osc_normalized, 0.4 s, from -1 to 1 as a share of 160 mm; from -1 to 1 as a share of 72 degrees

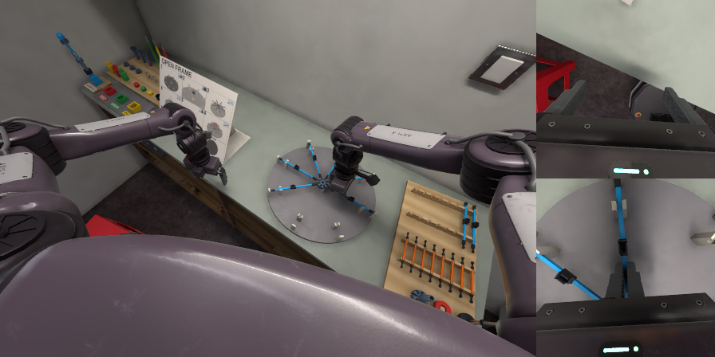R 505 -158 816, -9 -24 -97, -94 35 0, 5. L 436 334 828, 0 0 -100, 0 -100 0, 110. Base. Camera 121 20 1484, 49 13 -86, 26 -96 0

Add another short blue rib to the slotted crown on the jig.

[0.004, -0.001, -0.006, 0.000, 0.000, 0.000, 0.64, 0.000, 0.000, 0.000, 0.000, 0.000, 0.000, -1.00, 0.000, 0.000, 0.000]
